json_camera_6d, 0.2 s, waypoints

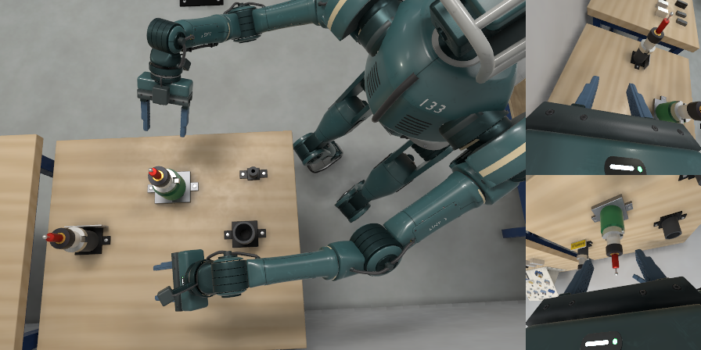R -230 -111 838, -16 82 54, 99 17 4, 75. L -217 229 758, -76 24 61, -13 -97 22, 50. Base. Camera 999, 0 -23 -97
{"right": {"position": [-0.230, -0.111, 0.838], "rotation": [0.054, -0.543, 0.838, 0.985, 0.166, 0.045], "gripper": 0.075}, "left": {"position": [-0.217, 0.229, 0.758], "rotation": [-0.639, -0.090, -0.764, -0.127, -0.967, 0.220], "gripper": 0.050}, "base": [0.000, 0.000, 0.000]}

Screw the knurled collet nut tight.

{"done": true}
